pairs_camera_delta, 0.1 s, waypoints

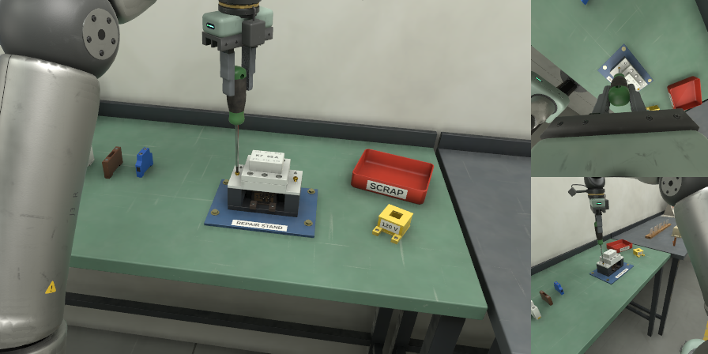R -47 -155 791, -4 84 54, 71 -35 61, 31. Camera 535, 4 -84 -54

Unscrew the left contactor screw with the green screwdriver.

position x=-1 y=+3 z=+2 rotation rx=+1.9 ry=-36.2 rz=-23.6 grip=-9
